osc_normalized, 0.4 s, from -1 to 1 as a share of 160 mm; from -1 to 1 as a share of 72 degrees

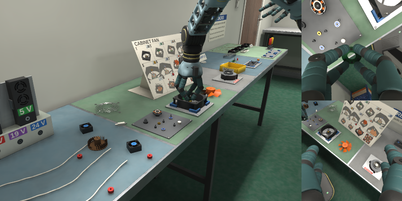R 433 -146 387, 50 63 -60, 82 -56 9, 112, tips 19 -66 131, 19 66 131, -19 66 131, -19 -66 131. L 386 403 123, 4 -1 -100, -33 -95 0, 5, tips 19 10 131, 19 -12 131, -19 -13 132, -19 12 132. Base. Camera -218 1015 462, 74 -54 -39, -59 -81 0

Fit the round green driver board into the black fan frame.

[-0.001, 0.002, 0.001, 0.000, 0.000, 0.000, -1.00, 0.000, 0.000, 0.000, 0.000, 0.000, 0.000, 0.000, 0.000, 0.000, 0.000, 0.000, 0.000, 0.054, -0.037, -0.034, 0.000, -0.067, -0.026, 1.00, 0.000, 0.000, 0.000, 0.000, 0.000, 0.000, 0.000, 0.000, 0.000, 0.000, 0.000, 0.000, 0.000, 0.000, 0.000]
